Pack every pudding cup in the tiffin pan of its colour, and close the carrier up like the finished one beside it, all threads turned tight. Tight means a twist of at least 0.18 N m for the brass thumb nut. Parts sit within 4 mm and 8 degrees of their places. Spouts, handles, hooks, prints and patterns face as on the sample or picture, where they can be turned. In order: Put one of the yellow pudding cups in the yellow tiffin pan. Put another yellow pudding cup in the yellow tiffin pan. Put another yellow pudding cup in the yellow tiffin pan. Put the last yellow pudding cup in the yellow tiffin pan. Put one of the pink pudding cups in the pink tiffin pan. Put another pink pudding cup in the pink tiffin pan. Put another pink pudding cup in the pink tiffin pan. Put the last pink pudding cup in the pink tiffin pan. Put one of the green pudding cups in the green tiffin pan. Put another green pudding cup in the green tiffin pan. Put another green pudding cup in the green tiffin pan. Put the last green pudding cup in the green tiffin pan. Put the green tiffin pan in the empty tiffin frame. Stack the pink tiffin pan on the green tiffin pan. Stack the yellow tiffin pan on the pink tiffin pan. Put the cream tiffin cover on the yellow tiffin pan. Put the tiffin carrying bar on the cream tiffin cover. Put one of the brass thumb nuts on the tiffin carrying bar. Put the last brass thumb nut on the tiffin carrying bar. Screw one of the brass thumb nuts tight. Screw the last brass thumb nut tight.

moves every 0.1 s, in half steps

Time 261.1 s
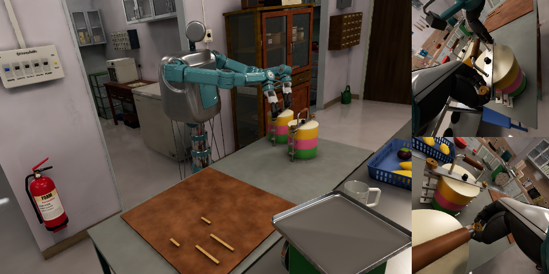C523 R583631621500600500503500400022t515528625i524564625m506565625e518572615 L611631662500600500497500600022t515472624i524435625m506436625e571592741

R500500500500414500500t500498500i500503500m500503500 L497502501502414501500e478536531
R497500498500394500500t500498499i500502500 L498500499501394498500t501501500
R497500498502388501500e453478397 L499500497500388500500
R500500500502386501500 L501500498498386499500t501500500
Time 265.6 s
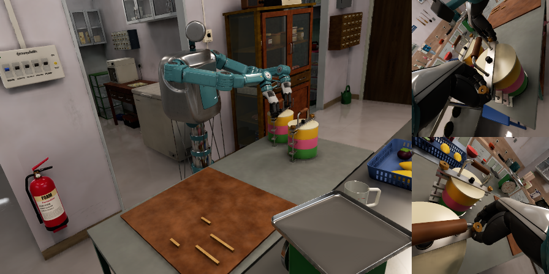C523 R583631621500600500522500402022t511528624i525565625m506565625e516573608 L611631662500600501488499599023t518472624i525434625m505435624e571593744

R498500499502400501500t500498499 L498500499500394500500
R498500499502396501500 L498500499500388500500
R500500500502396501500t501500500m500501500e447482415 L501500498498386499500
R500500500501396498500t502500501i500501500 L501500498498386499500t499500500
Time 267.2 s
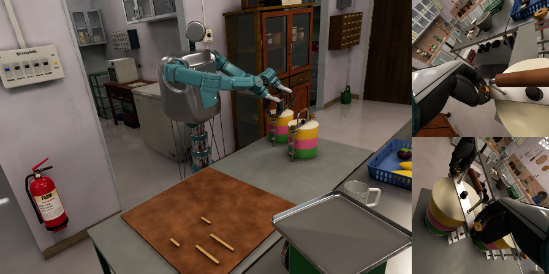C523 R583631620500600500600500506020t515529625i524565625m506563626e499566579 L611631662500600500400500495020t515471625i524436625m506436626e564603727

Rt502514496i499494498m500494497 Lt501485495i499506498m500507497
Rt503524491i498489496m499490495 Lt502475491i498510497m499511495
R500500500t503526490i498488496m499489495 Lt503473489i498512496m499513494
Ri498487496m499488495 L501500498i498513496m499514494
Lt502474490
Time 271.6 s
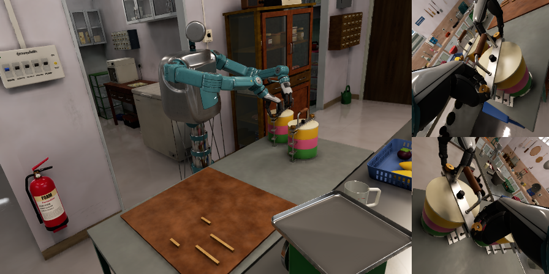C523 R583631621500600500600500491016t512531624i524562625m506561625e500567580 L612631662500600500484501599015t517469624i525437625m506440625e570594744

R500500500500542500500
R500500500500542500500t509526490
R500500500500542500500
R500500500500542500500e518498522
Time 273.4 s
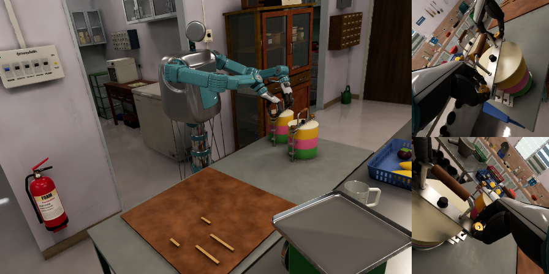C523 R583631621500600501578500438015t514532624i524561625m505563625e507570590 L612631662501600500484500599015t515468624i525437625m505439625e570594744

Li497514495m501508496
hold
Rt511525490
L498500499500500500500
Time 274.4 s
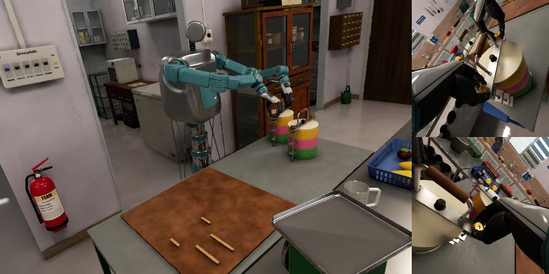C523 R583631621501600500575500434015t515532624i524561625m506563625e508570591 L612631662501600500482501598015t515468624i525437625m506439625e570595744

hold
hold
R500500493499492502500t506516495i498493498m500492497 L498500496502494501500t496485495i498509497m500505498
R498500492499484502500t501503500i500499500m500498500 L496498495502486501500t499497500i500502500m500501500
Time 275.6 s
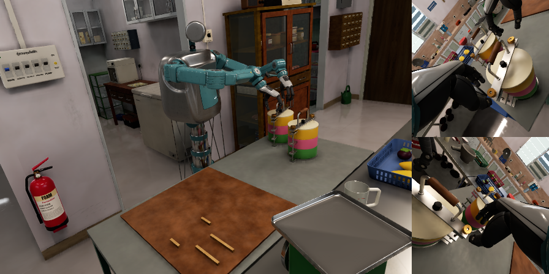C523 R581619618500600500583500445042t515518624i525575625m506575625e505564585 L612619664500600500464500593043t515482624i524425625m506424625e571592746

R451414456500514500500t500499500e465452457 L524416562500484500500
R437432445501514503500e453464450 L530434577500486500500
R442456448501510503500e452476454 L527456570502488501500
R457474462500508500500 L521472551502490501500
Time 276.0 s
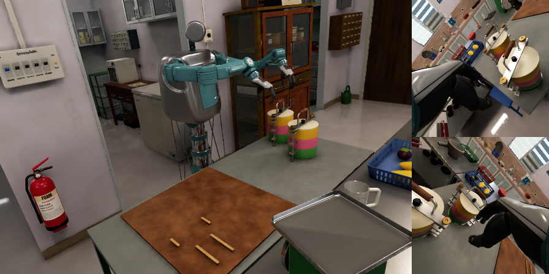C523 R569606608500600500578500438043t515518624i524576625m507576625e496556575 L618606678500600500455500589043t515482624i524425625m507424625e572585755

R477488480 L512488528
R492496493
L502500501500500500500
hold
L500500500
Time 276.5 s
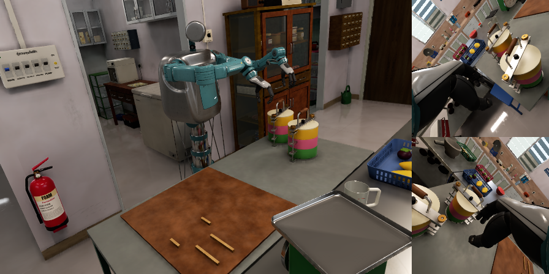C523 R567605607500600500577500437043t515518624i524576625m507576625e493556573 L619605681500600500454500589043t515482624i524425625m507424625e572584757

hold
hold
R498502499
hold
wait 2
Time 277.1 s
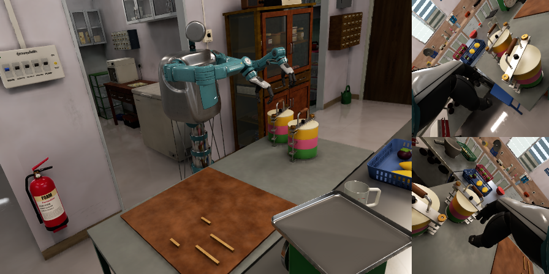C523 R567605606500600500577500437043t515518624i524576625m507576625e493556573 L619605681500600500454499589043t515482624i524425625m507424625e572584757

hold
hold
hold
hold
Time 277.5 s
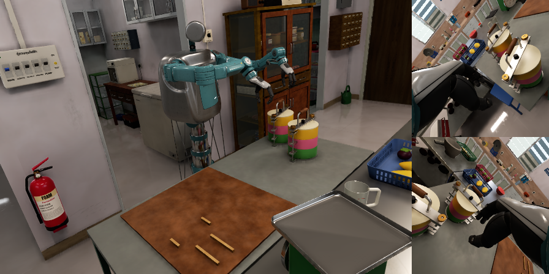C523 R567605606500600500577500437043t515518624i524576625m507576625e493556573 L619605681500600500454499589043t515482624i524425625m507424625e572584757

hold
hold
hold
hold
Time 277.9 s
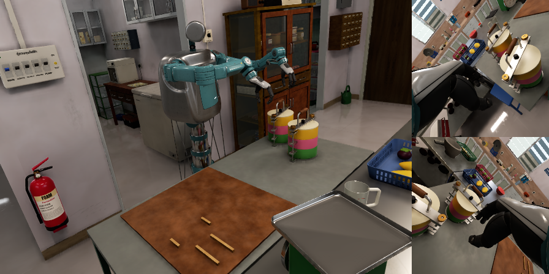C523 R567605606500600500577500437043t515518624i524576625m507576625e493556573 L619605681500600500454499589043t515482624i524425625m507424625e572584757

done
